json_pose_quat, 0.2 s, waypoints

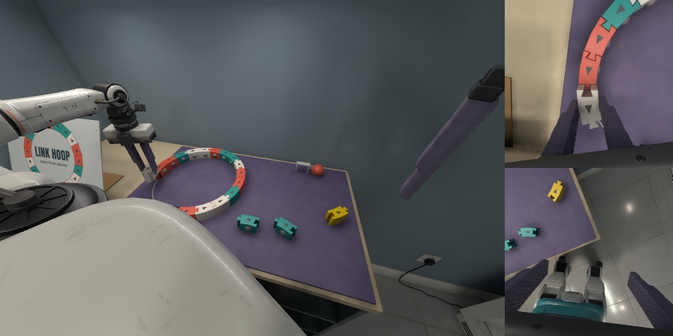R 371 -42 336, 0 0 -100, 0 -100 0, 128. L 186 673 87, 0 0 -100, 75 -66 0, 32. Base. Head 46 40. Camera 129 61 489, 53 55 -64, 72 -70 0
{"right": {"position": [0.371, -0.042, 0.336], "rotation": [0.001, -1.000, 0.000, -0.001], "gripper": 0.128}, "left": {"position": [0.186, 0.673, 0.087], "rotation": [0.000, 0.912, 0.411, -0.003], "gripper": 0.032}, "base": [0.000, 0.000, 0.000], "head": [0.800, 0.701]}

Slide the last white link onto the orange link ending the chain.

{"left": {"position": [0.186, 0.673, 0.072], "gripper": 0.021}}
